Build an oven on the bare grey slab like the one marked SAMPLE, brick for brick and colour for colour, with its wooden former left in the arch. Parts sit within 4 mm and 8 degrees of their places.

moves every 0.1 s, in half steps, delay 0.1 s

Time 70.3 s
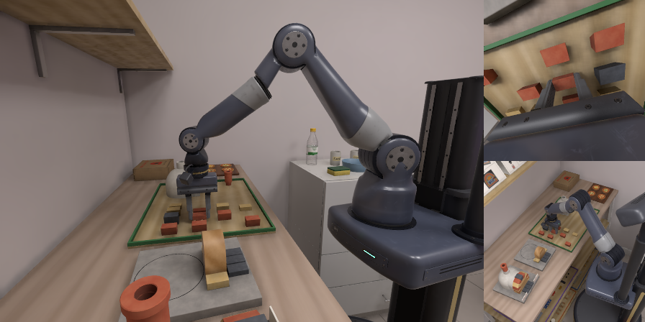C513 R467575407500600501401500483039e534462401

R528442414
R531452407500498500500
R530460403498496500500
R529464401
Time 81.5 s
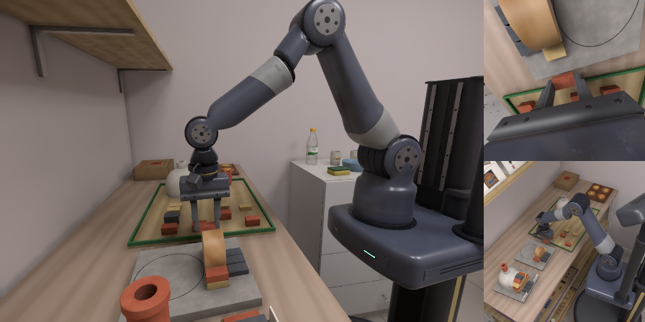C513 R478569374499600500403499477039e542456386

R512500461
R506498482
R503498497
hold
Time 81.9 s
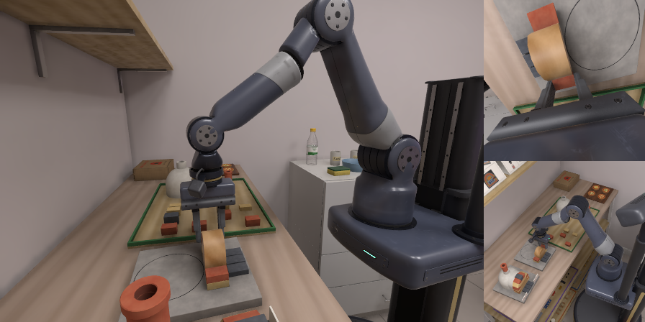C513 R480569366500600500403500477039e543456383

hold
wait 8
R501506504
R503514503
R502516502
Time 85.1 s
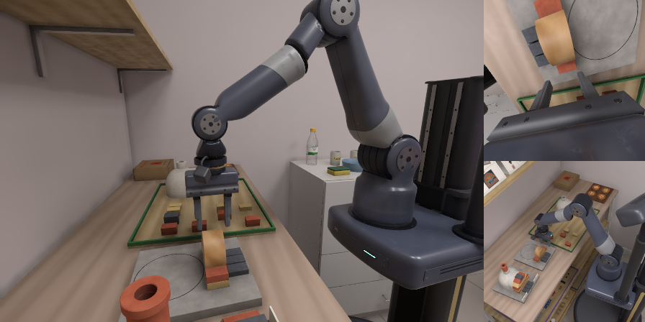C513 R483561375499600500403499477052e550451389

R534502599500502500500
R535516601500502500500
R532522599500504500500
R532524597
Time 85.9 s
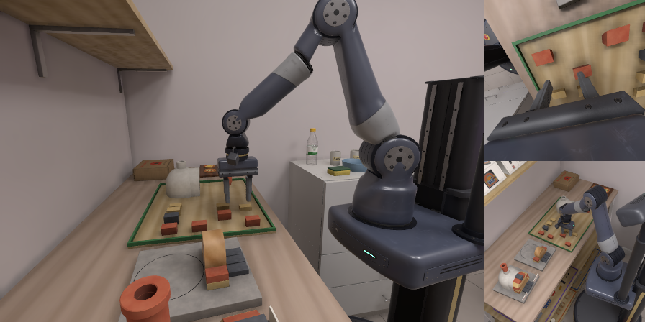C513 R497568418500600500402500481052e554449407

R520516563
R513510540502502500500
R506504519
hold
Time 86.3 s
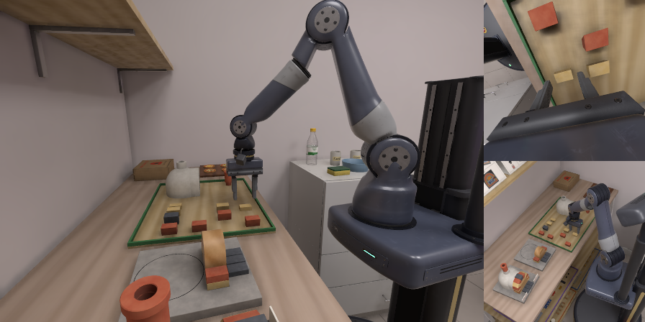C513 R501571430500600500402500482052e554450411

hold
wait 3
R502500498
hold
hold
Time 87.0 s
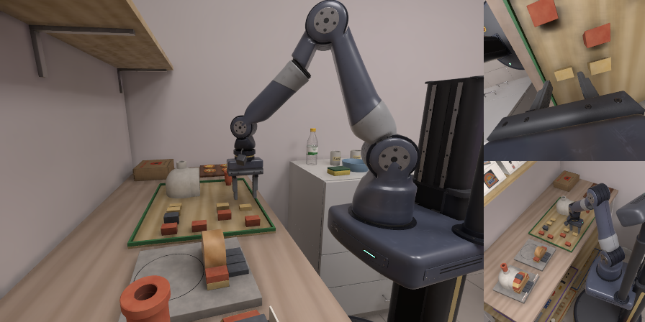C513 R501571430500600500402500483052e554450411

hold
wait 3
R500512500
R500524500
R502534500
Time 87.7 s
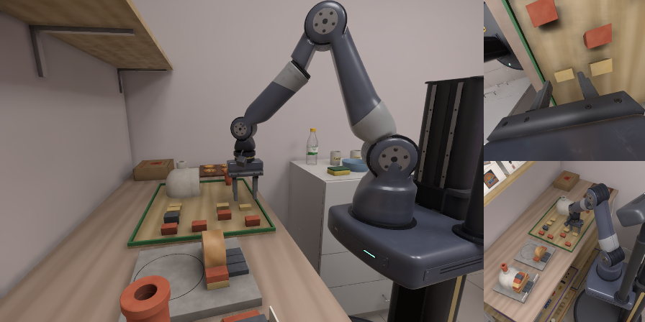C513 R501574430500600500402500483052e552451412

R502534500
R502528500
R500516500
R500508500
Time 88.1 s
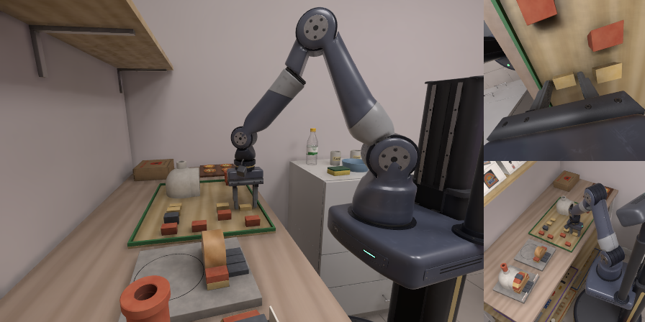C513 R501580430500600500402500483052e548453413

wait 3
R502498500500500500484
hold
hold
R500500500
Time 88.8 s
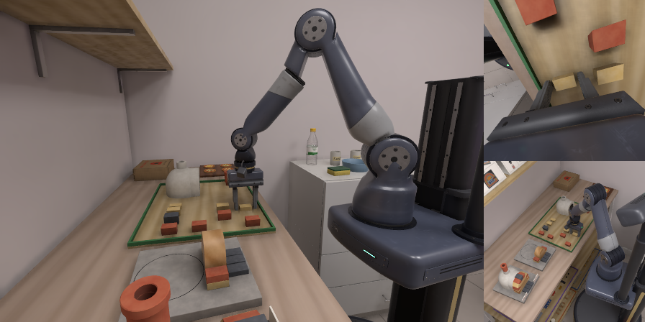C513 R501580430500600500402500483052e548453413

hold
hold
hold
R502498500500500500494
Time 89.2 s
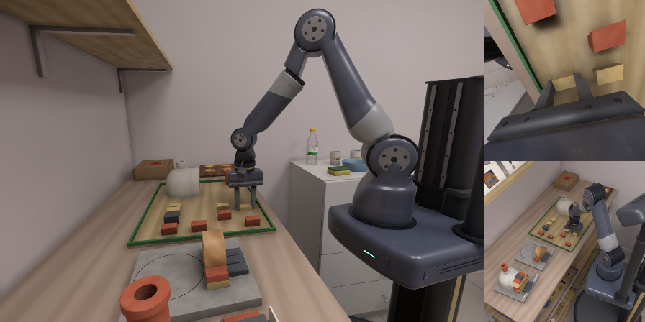C513 R501580430500600500402500483039e548453413

hold
hold
R500500500
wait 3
R500484492
R498468480
R494456452
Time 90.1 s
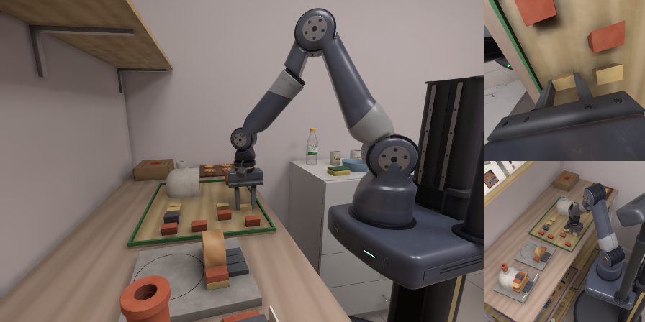C513 R501578428500600500402500483039e550452411

R490454428
R488456410500498500500
R488462408
R488466406498498500500
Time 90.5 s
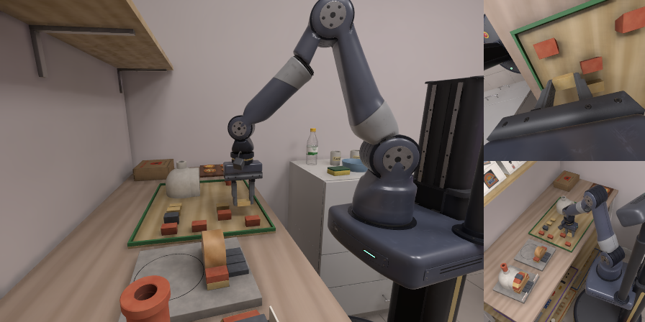C513 R498569412500600501402500482039e556448402

R487468405
R487470403498498500500
R487468403
R487468405500498500500
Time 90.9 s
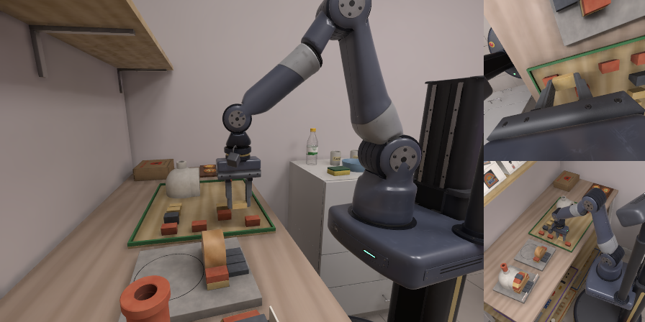C513 R495562390500600500402500480039e558447394

R488470406
R487470405498498500500
R485470405
R485474405498498500500
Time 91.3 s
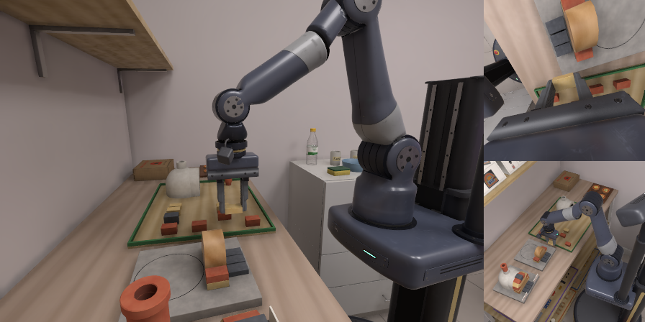C513 R492555369499600500402499479039e558447386

R487480405
R485496403500498500500
R484518409500496500500
R486546438
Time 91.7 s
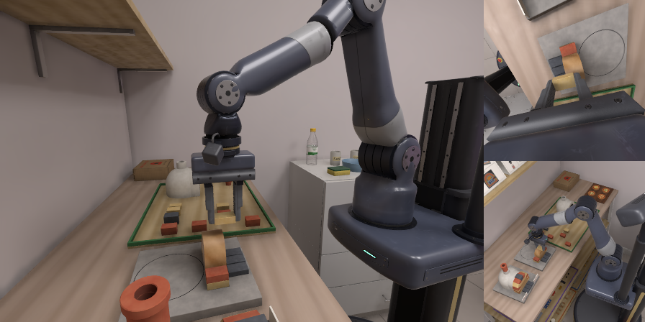C513 R489552347499600501403500478039e553451377

R491564467
R494558489
R498538500
R501518504
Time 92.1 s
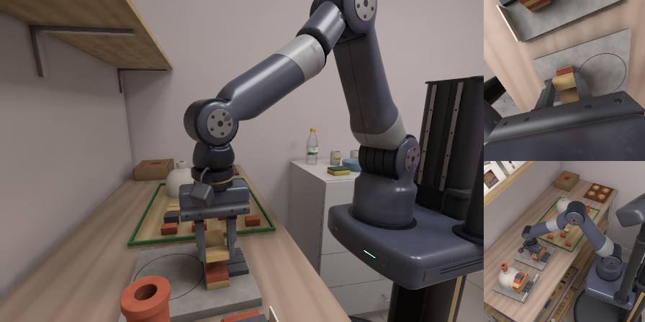C513 R486564340500600500403500477039e547457372

hold
hold
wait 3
R501498504
R501498506
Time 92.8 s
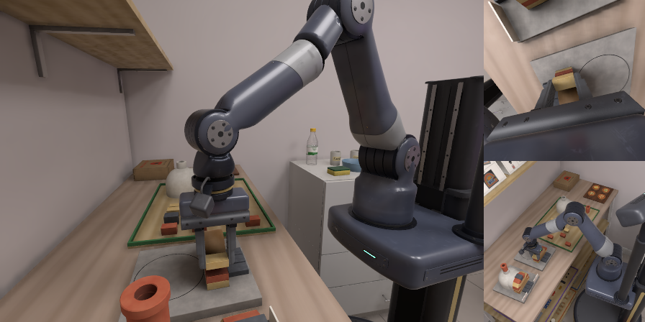C513 R486566340499600500403499477039e547457372

hold
hold
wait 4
R500506502
R500514502500498500500
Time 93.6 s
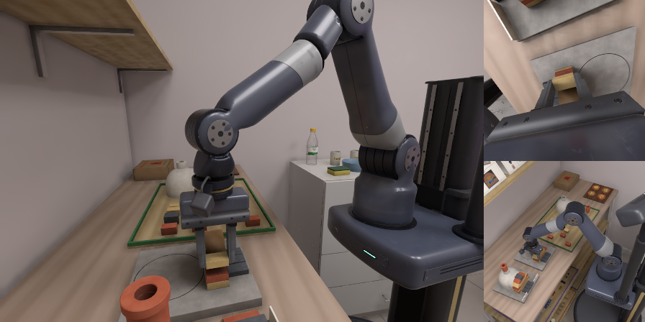C513 R486566341499600500403499477039e546457372

R500516502
R500512502
R501508504
R501506504
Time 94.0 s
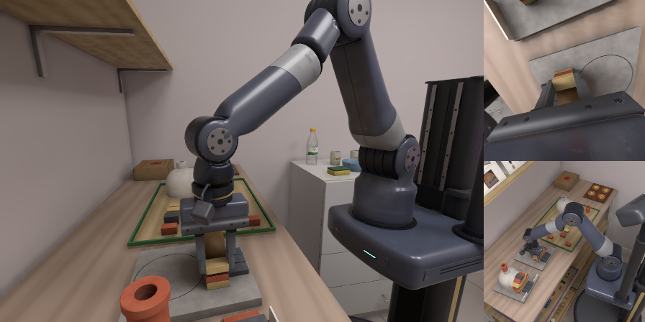C513 R486569341499600500403500476039e545458371

hold
hold
hold
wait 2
R502498502500500500513
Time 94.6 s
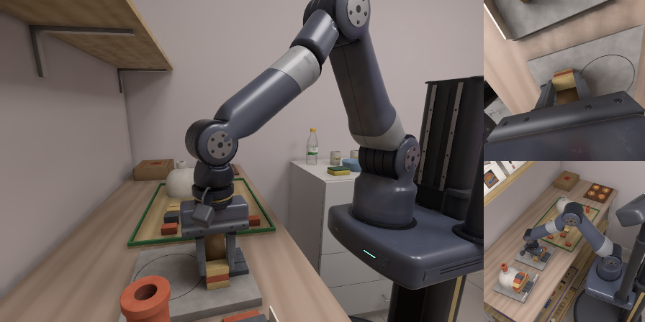C513 R486570341499600500403499476039e545458371

hold
hold
hold
hold
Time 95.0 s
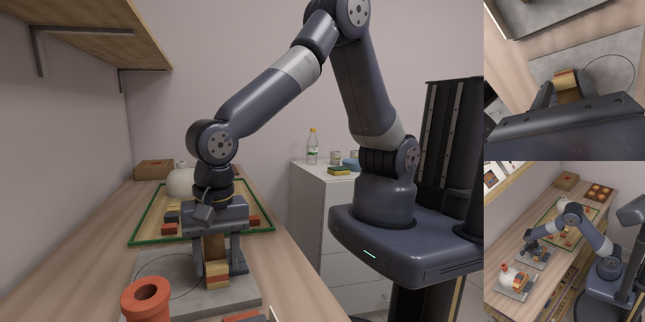C513 R486570341499600500403500476052e545458371

hold
R500478502
R497456507
R490430521
R484416538500502500500
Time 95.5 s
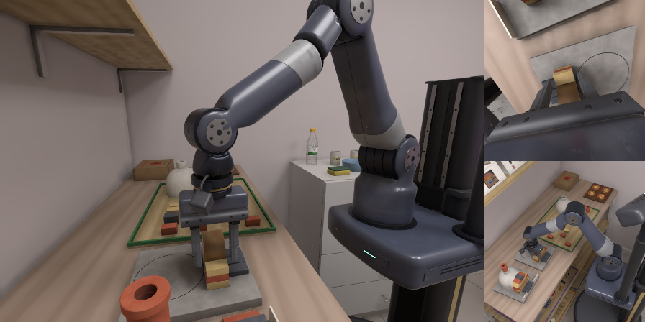C513 R485561343499600500403500476052e548455374

R471430564
R459456585500502500500
R456488596500502500500
R454508598500502500500
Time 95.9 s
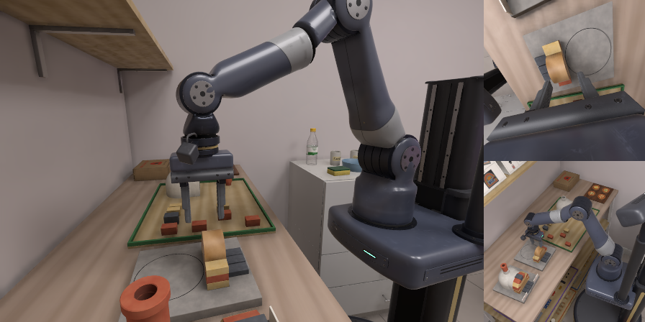C513 R477551360499600500403499478052e549453383

R454520598500502500500
R454526596500502500500
R454526596500502500500
R454526598500504502500
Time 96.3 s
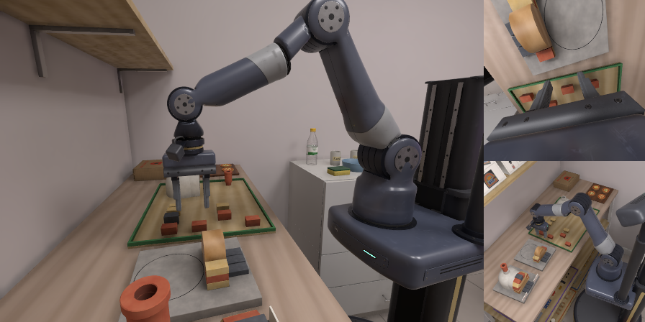C513 R467556381500600500402500479052e540457391

R454526598
R454528598
R454528596500502500500
R454526598
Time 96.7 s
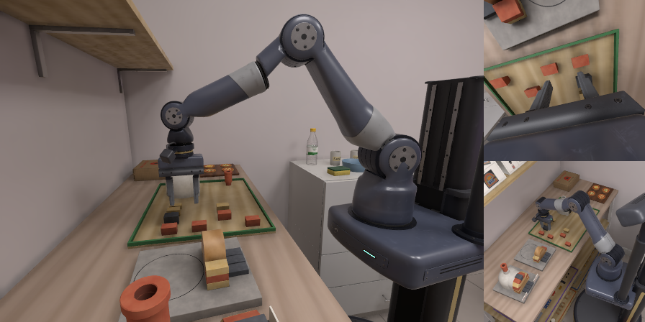C513 R456563403500600499402500481052e531465400

R456526596
R454526598500502502500
R457526592
R461522582502502500500
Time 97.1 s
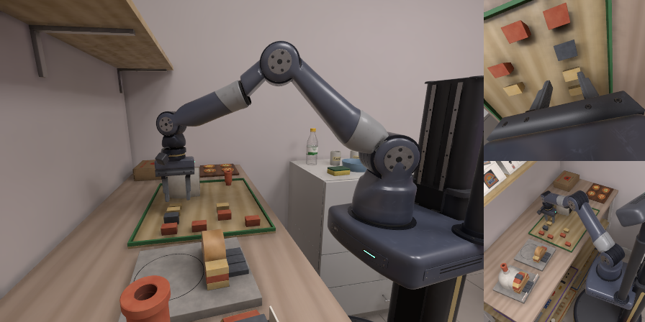C513 R446569424500600499402499482052e523476410

R471516562502502500500
R482510541
R492504520
hold
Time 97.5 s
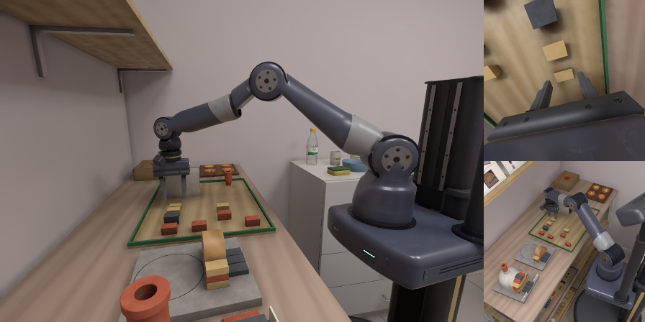C513 R442571434500600500401500483052e518483415

hold
hold
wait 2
R503498497
hold
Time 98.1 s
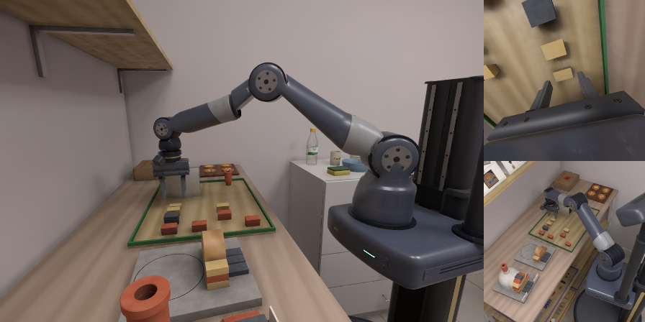C513 R442571434500600500401500483052e519483415

hold
hold
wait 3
R502510500
R502522502
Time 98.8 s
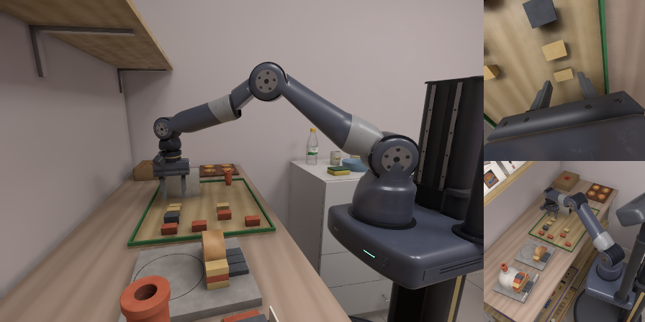C513 R442572434500600500401500483052e518483415

R504530501
R504532501
R504524501
R502514502
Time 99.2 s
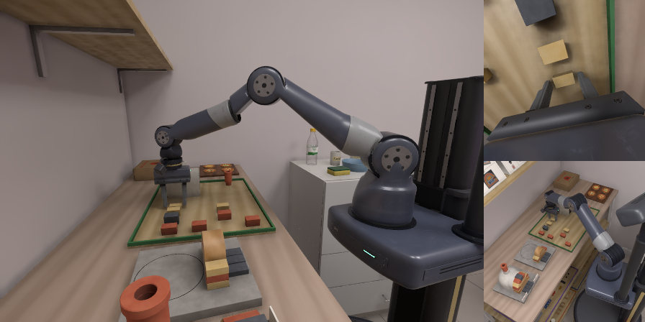C513 R442579434500600500401500483052e517486416

R502506500
hold
hold
hold
R502498500500500502484
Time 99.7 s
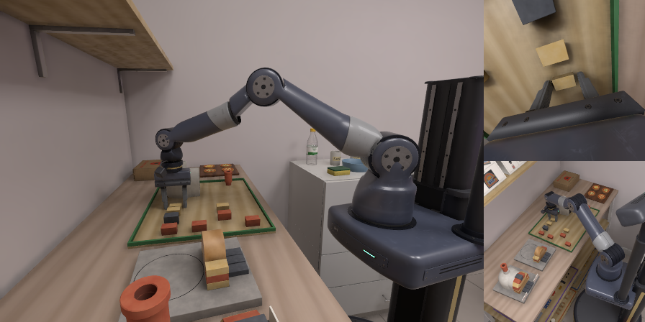C513 R442580434500600500401500483052e517486416

hold
hold
hold
R502498502500500500494
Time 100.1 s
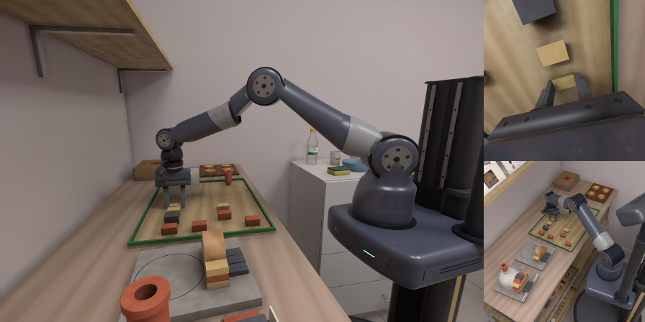C513 R442580434499600500401499483039e517486416

hold
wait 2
R503482497
R506462490
R520448469
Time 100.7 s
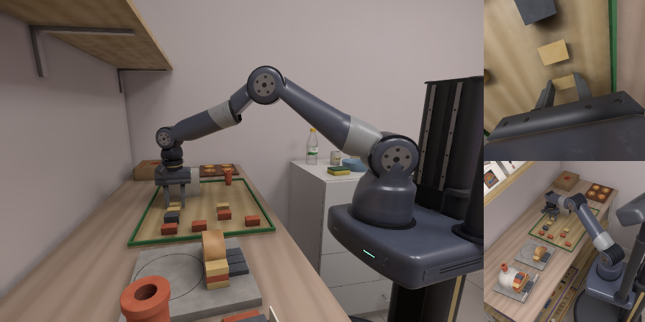C513 R443576433499600500401499483039e518483415

R533444446500498500500
R543452427
R549470417500498498500
R551484415498496498500
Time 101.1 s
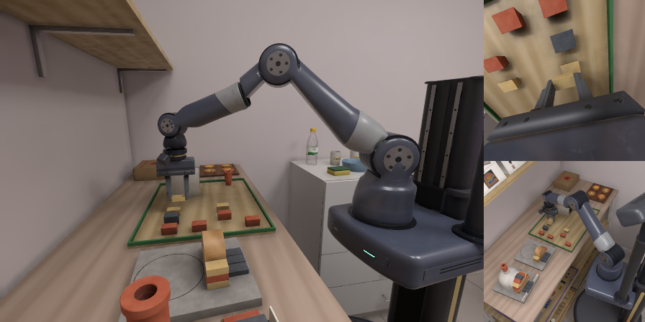C513 R451567418499600500402499482039e526471407

R552490413
R552496413500498500500
R552498411500498500500
R552498413500498500500
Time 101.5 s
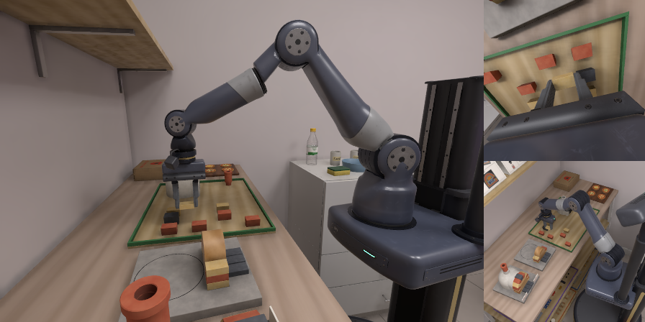C513 R462566399499600500402499479039e534462398

R552496413500498500500
R552496413500496500500
R553498415
R548498420498498498500
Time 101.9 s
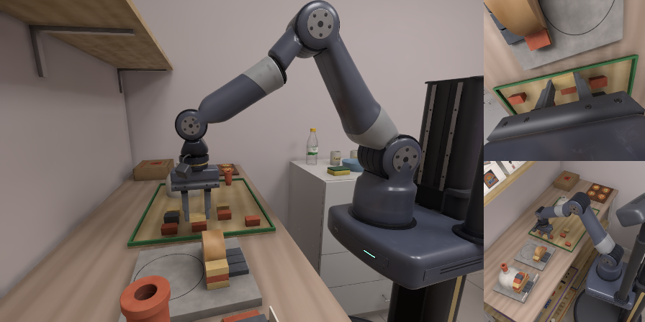C513 R473566379499600500403499477039e541457389

R543498427
R532500448500498500500
R521500467
R511498485
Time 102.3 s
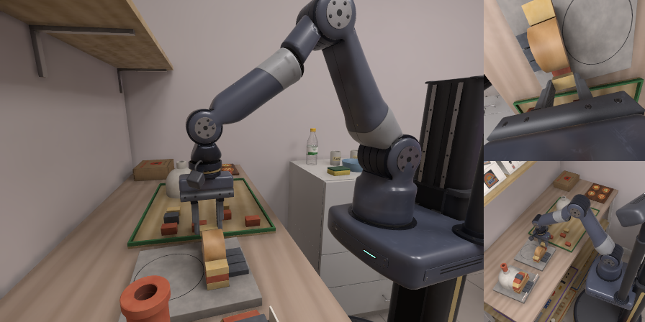C513 R480566367499600500403499476039e544455384

hold
R500498502
hold
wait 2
R500500502
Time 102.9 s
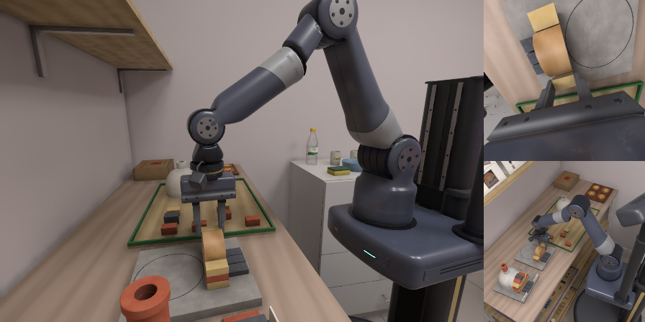C513 R480566366499600500403499476039e545455384

hold
hold
R500498502
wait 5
R502506502498500500500
R502514500498500498500
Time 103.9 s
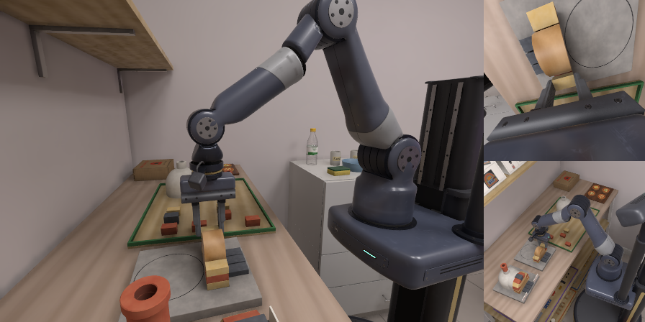C513 R480566367499600500403499476039e544455384

R504516499
R502514500
R502510500
R502506500
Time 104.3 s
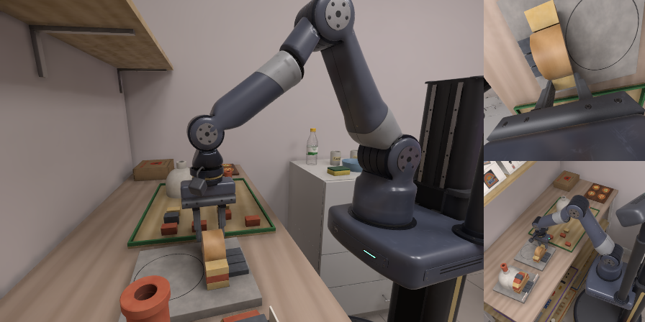C513 R480570366500600499403500476039e542457383

hold
hold
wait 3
R502500502498500500513
hold
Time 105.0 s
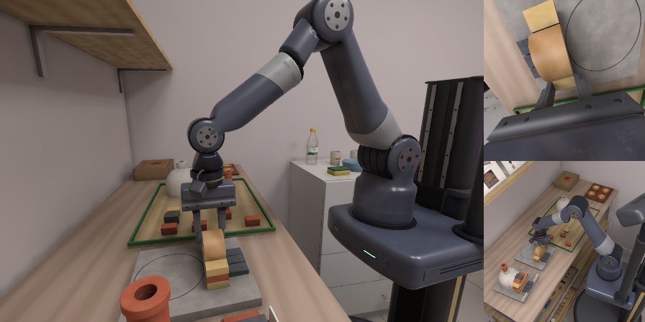C513 R480570366500600499403499476039e542457383

R500498502
hold
hold
hold
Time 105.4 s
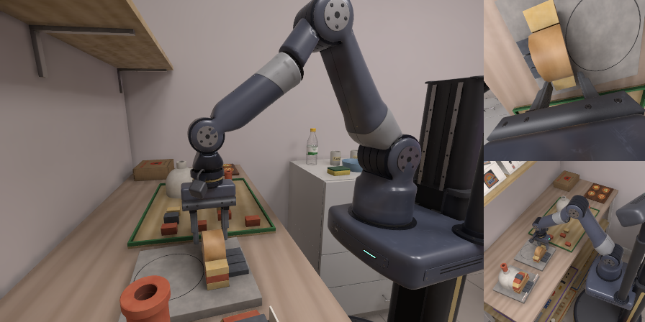C513 R480570366500600498403499476052e542457383

R497492515
R492488528498502498500
R486490540485502497500
R484496547474502495500
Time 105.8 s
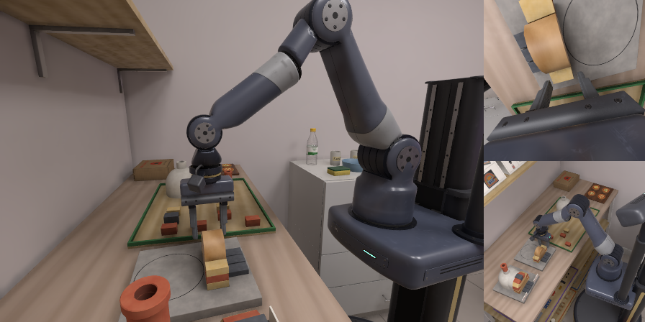C513 R478568371501600494403499477052e542456387

R483498551468504495500
R483500551466504493500
R483500551466504493500
R482502549468504493500
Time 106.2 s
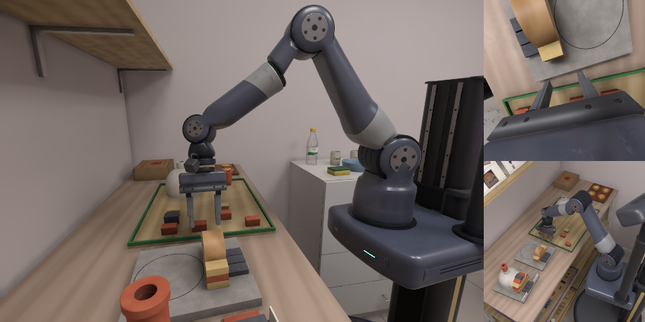C513 R474569383505595469402499480052e537460399

R484502549468504493500
R482502549468504493500
R484502547470504494500
R487502542472502496500
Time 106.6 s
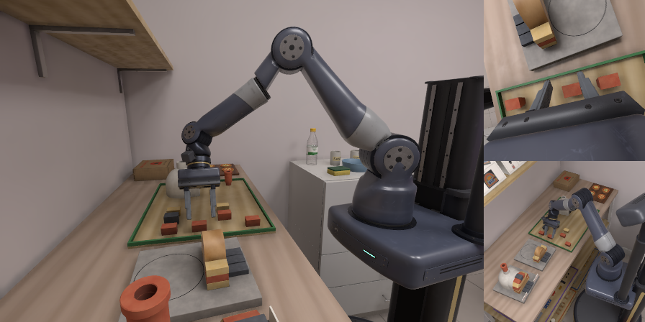C513 R470569393509584447401499483052e530467411

R491500533481502496500
R493500524487502499500
R496500511
hold
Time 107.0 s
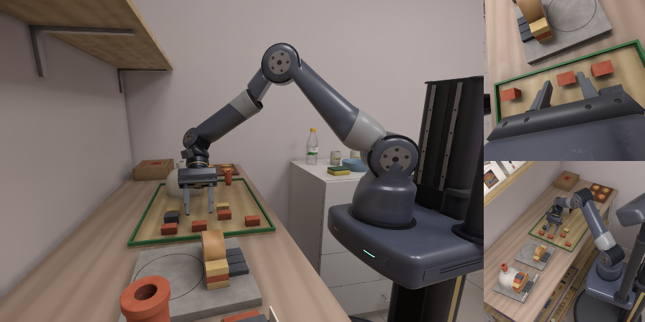C513 R468569399509578438401499484052e527472416

hold
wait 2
R502498500500500498500
hold
R502500500
